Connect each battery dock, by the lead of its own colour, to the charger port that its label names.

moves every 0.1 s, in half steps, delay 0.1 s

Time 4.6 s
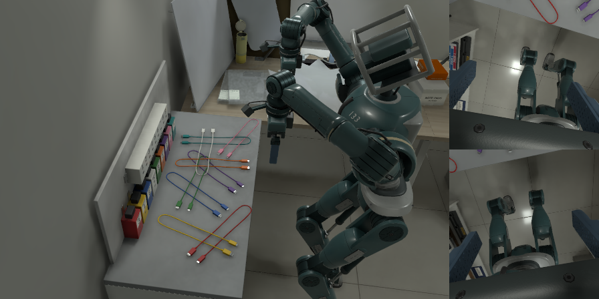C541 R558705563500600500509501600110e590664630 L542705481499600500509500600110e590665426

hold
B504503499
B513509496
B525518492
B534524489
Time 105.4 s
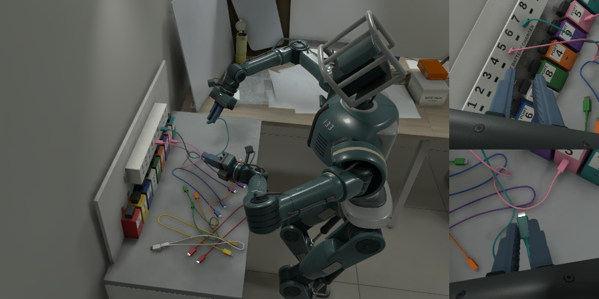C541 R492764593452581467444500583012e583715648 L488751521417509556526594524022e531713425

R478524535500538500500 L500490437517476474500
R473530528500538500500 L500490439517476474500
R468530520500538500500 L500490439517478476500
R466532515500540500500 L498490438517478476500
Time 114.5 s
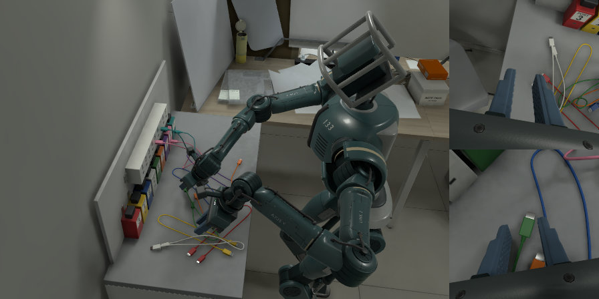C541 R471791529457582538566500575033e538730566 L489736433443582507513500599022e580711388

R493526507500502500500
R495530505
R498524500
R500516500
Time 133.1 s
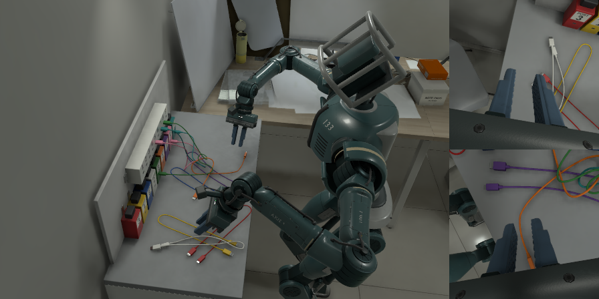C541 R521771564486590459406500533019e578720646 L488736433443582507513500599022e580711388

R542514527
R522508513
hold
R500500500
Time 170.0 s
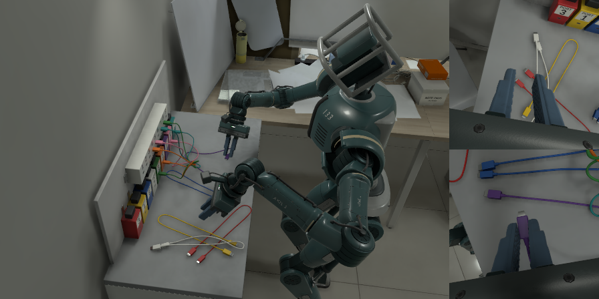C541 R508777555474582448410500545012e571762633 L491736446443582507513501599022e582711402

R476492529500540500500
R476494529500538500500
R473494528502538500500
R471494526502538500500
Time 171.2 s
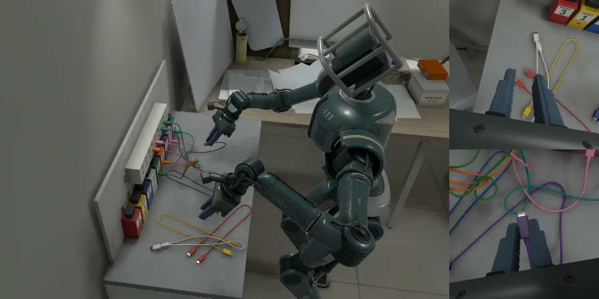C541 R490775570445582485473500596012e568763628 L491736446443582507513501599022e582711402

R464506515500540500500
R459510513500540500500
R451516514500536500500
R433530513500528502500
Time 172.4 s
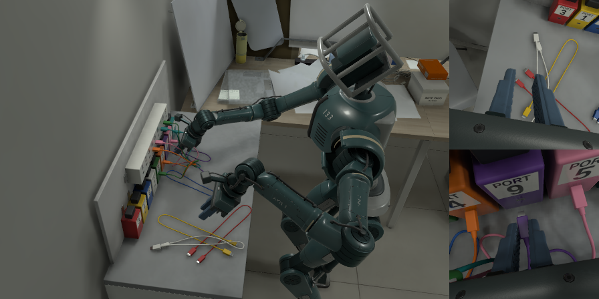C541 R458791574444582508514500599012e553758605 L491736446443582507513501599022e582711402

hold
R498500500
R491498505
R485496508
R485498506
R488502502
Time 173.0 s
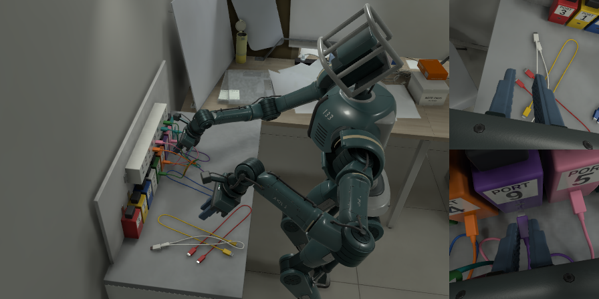C541 R456790575444582508514500599012e552757605 L491736446443582507513501599022e582711402

R490502501
R490502501
R488502502
R484502502
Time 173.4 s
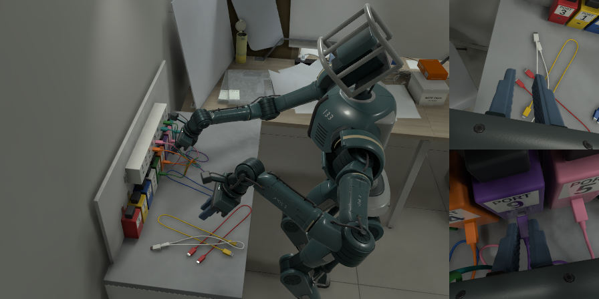C541 R454791575444582508514500599012e552756604 L491736446443582507513501599022e582711402

R480502505
R478500505
R474500505
R472500506
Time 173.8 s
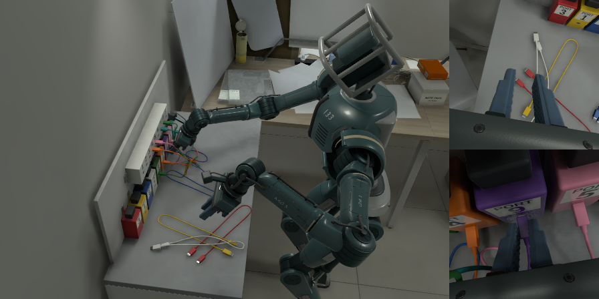C541 R453790575445583508513500599012e550755602 L491736446443582507513501599022e582711402

R472500506
hold
hold
hold
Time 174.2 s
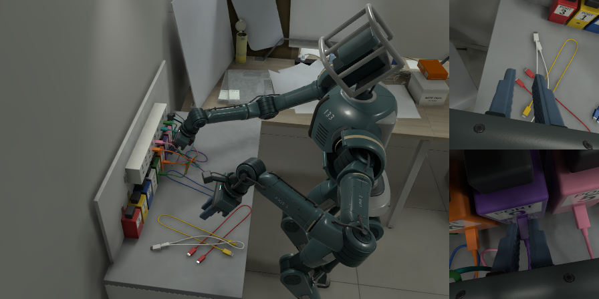C541 R452791575447584508513499599012e549753601 L492736446443582507513501599022e582711402

R488500504
R498500502
R500500502
R500498500500500502510
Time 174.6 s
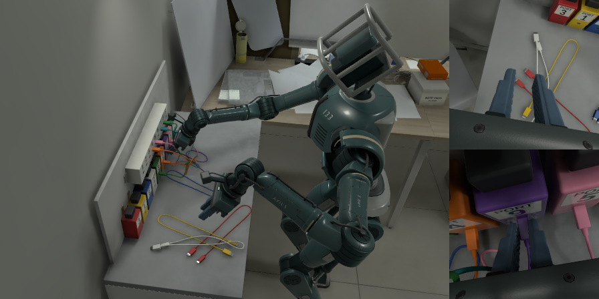C541 R452791575444583508513500599012e550755602 L491736446443582507513501599022e582711402

R498498500500502500507
R500500500
hold
hold
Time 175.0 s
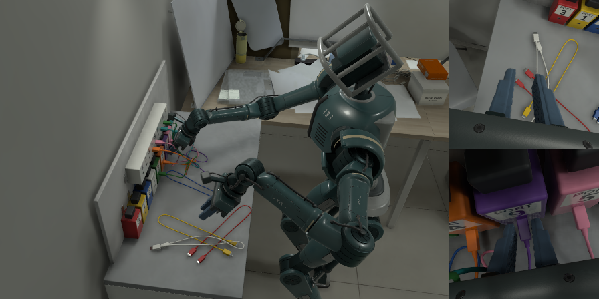C541 R452791575444583508514500599019e550755602 L491736446443582507513501599022e582711402

hold
R512486498500500500514
R526470497
R545452492e512508533
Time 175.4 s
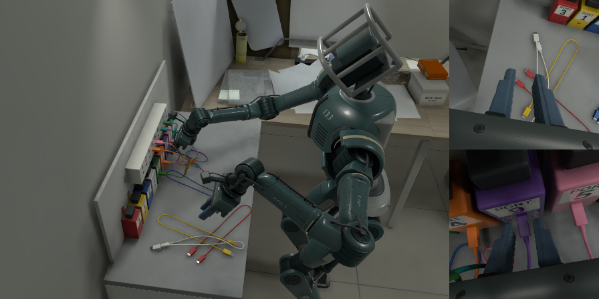C541 R455788575444582508514500599032e552756604 L491736446443582507513501599022e582711402

R563438490
R577428484500498500500
R581428483500492500500
R571440485502480500500
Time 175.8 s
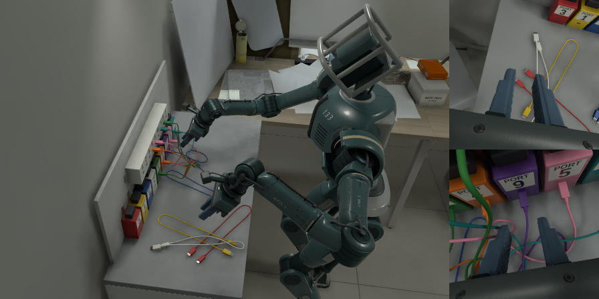C541 R470773572443582507512500599033e555758612 L491736446443582507513501599022e582712402

R559452488502468498500
R547464490500462498500
R541470489500460500500
R536476485500460500500
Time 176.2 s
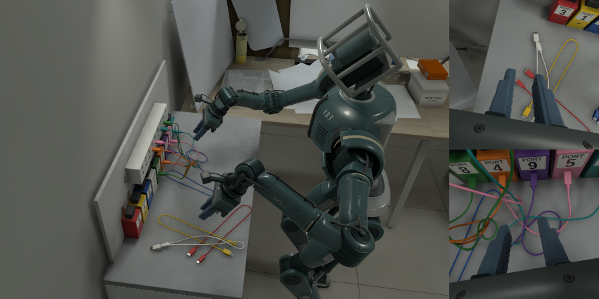C541 R479765570443582494490500599033e557758617 L491736446443582507513501599022e582712402

R536480483500460498500
R536486479500460498500
R537492475500460500500
R533502472500460500500
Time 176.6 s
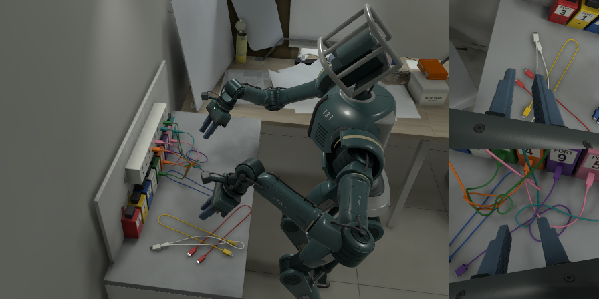C541 R488761565448582476458500591033e560758623 L491736446443582507513501599022e582712402

R528510470500460500500
R526516468500462500500
R526520466500462500500
R524520467500460498500
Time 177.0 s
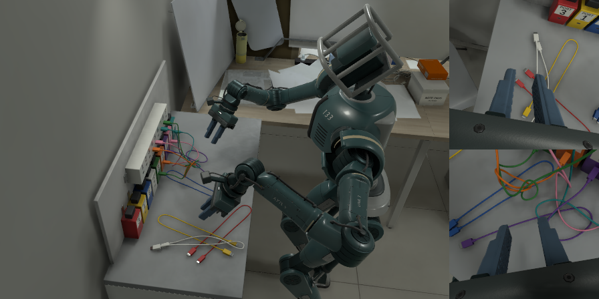C541 R494764558457582463434499575033e562759625 L491736446443582507513501599022e582712402

R524520467500460498500
R524520467498460500500
R524520465498460500500
R524520467500462500500
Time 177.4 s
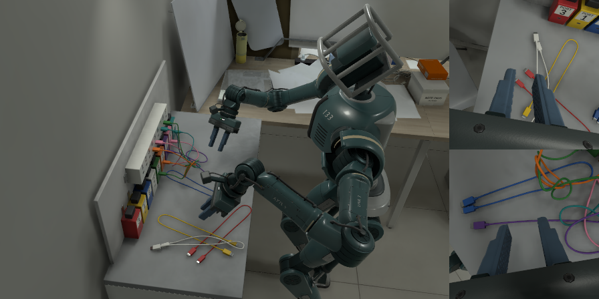C541 R499769551470582451415500552033e563760624 L491736446443582507513501599022e582712402

R524520467500462500500
R524520467500460500500
R524520467500460500500
R522518467500462500500
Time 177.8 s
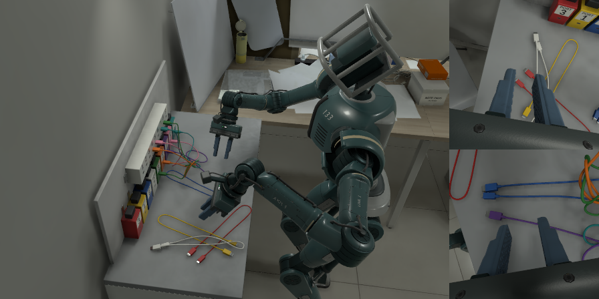C541 R503772545483582445404500529033e562761622 L491736446443582507513501599022e582712402

R522520467500462498500
R524520467500460498500
R524520467500460500500
R524520467500460500500
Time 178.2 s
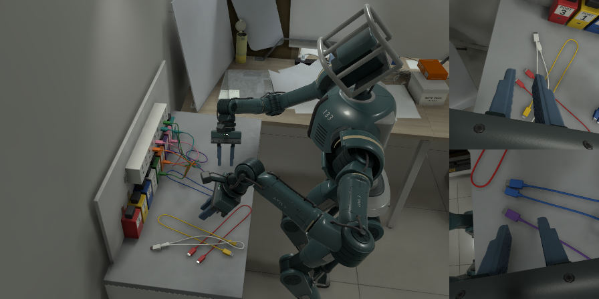C541 R508777537501582443400501500033e559761617 L491736446443582507513501599022e582712402

R522526469500462500500
R520540471500464500500
R519552473500466500500
R512554484500478500500
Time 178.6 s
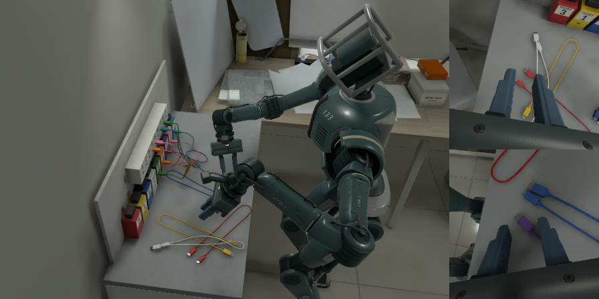C541 R513785530518582445405501469033e556761610 L491736446443582507513501599022e582712402

R505546493500490500500
R502526498
R500508500
hold
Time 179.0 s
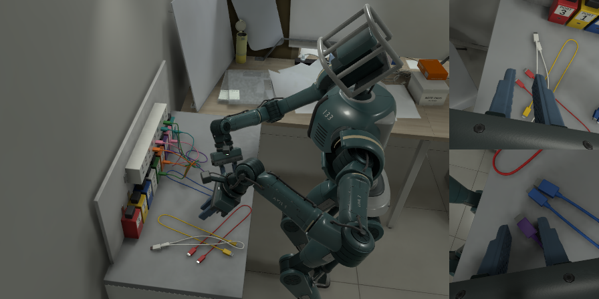C541 R514791529521582446406501465033e557763608 L491736446443582507513501599022e582712402

R500500500500500500500
R500502500
R501514496
R501526492500498500500
R501530492
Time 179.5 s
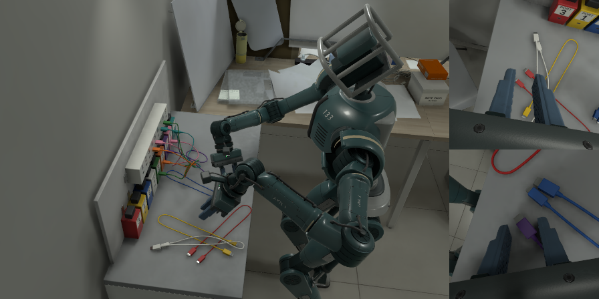C541 R514794528521582446407501464033e558764608 L491736446443582507513501599022e582712402

R500526498
R500516500
hold
R500500500
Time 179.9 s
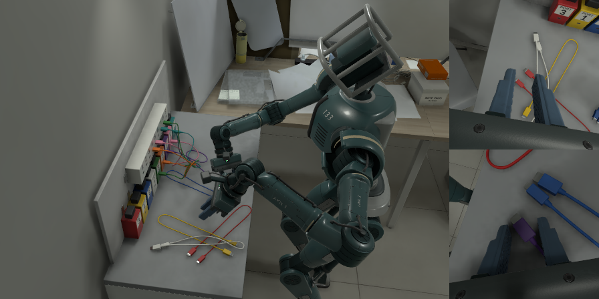C541 R514798528521582446407501464033e559765607 L491736446443582507513501599022e582712402

R500500500500500500467
hold
hold
hold
hold
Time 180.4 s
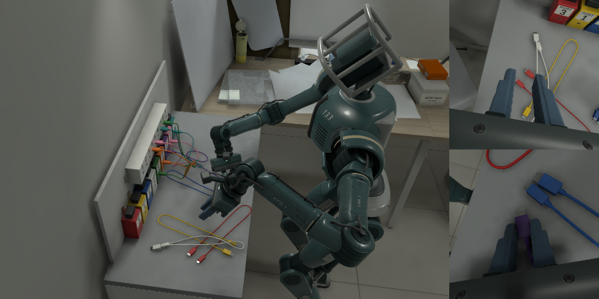C541 R514798528521582446407501464015e559765607 L491736446443582507513501599022e582712402

hold
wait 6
R500484500
R498462500500502500500
R495436505500510500500
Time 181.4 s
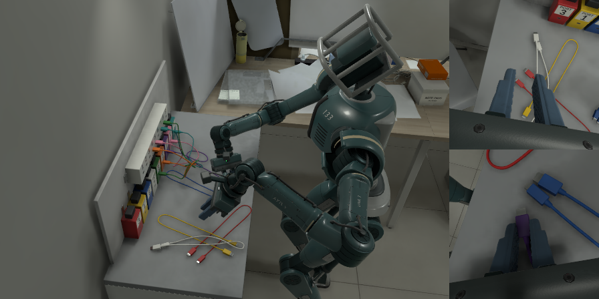C541 R514795528521582446407501464015e558764607 L491736446443582507513501599022e582712402

R493420509500520500500
R488424516500528500500
R483438520500534500500
R477452527500538500500
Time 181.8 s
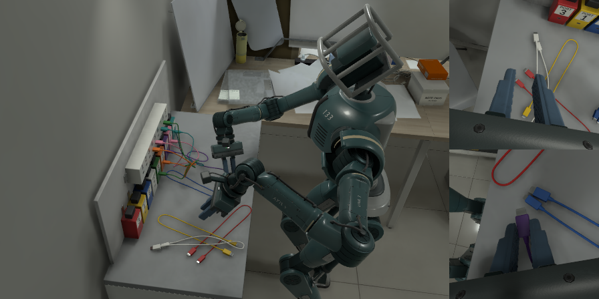C541 R512780531512582444402500480015e557760612 L491736446443582507513501599022e582712402

R474458530500540500500
R472462530500540500500
R472462530500538500500
R472462532500538500500
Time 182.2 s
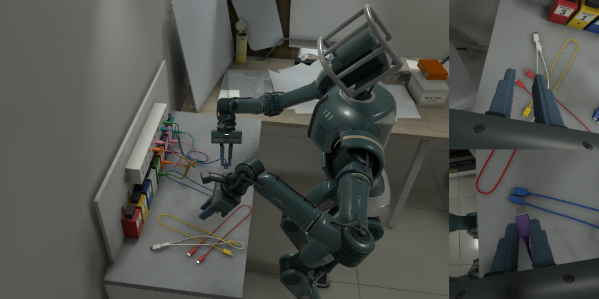C541 R507771537495582443400500509015e557759617 L491736446443582507513501599022e582712402

R472462532500538500500
R470464532500540500500
R470464532500540500500
R472464532500538500500
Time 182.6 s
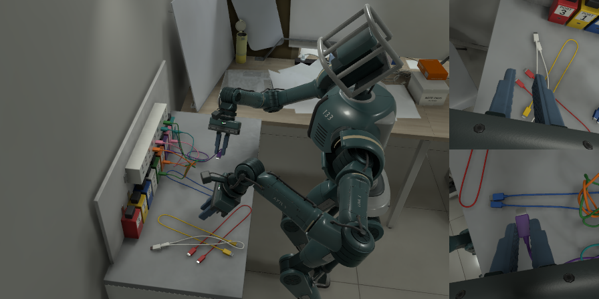C541 R500763544479582447407501537015e557756620 L491736446443582507513501599022e582712402

R472462532500538500500
R472462532502538500500
R472462532502538500500
R472464532500538500500
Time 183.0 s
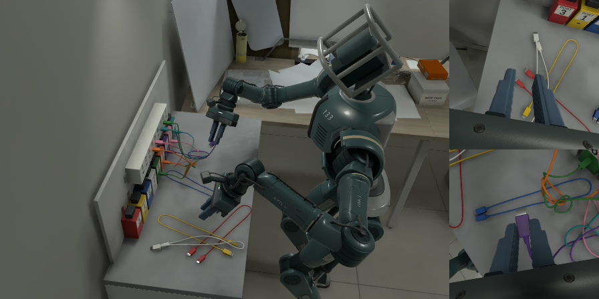C541 R494755551465582455421500562015e555752621 L491736446443582507513501599022e582712402

R470466532500540500500
R468468534500540500500
R468470536500538502500
R467476541500538502500
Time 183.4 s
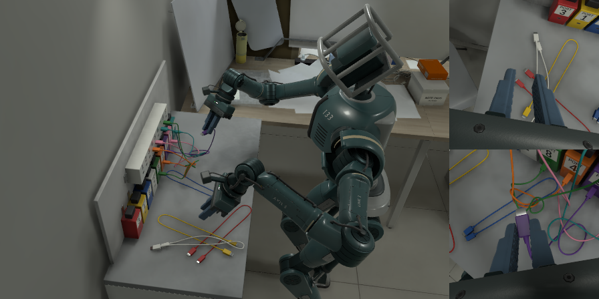C541 R489749557455582465440501580015e553749621 L491736446443582507513501599022e582712402

R465480543500540500500
R465484543500540500500
R465488541500538500500
R463492541502538500500
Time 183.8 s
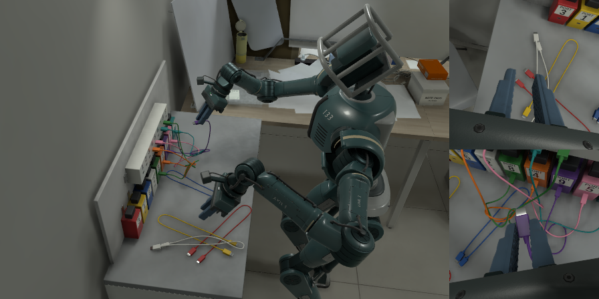C541 R481744567446582481468500595015e551745620 L491736446443582507513501599022e582712402

R461494541502538500500
R459500542500538500500
R457510540500538500500
R446528535500534500500
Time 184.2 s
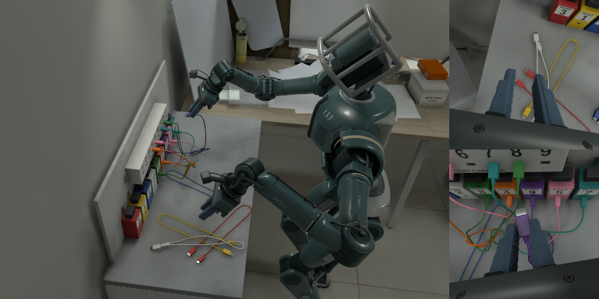C541 R474743575444582496492500600015e549742619 L491736446443582507513501599022e582712402

R439540526500528500500
R446538517500516502500
R459526509500506502500
R478512505
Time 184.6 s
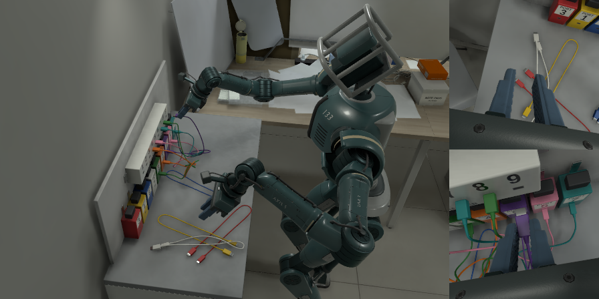C541 R462750581444583507513500599015e547741614 L491736446443582507513501599022e582712402

hold
hold
hold
R492498501
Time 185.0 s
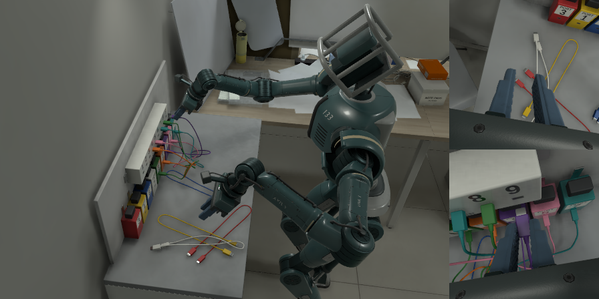C541 R459751581444582507513500599015e546741614 L491736446443582507513501599022e582712402

R484496502
R484498502
R488502502500500502500
R490504501
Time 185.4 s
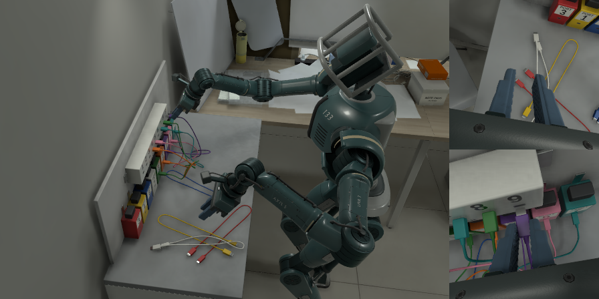C541 R456751582443582507513500599015e545740612 L491736446443582507513501599022e582712402

R492502501
R490500501
R484500502
R480500503
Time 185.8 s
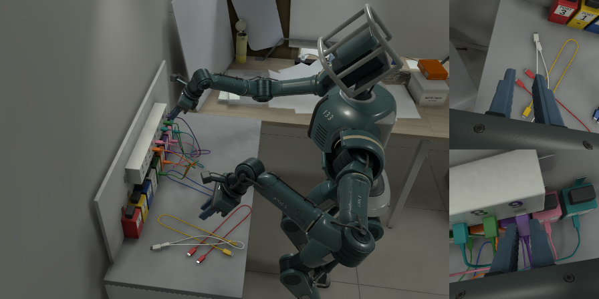C541 R455751582444582507513500599015e545739612 L491736446443582507513501599022e582712402

R476500503
R472500504
R474500505
R474500505
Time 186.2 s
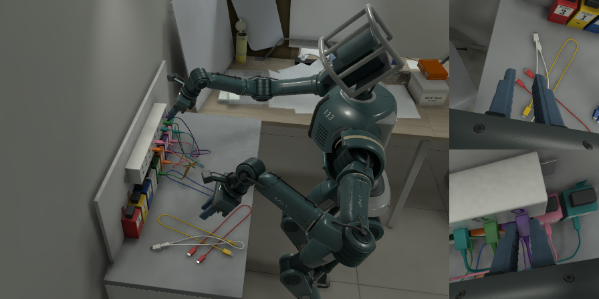C541 R453751582445583507513500599015e544737610 L492736446443582507513501599022e582712402

hold
R474500505
hold
R478500505
R488500504
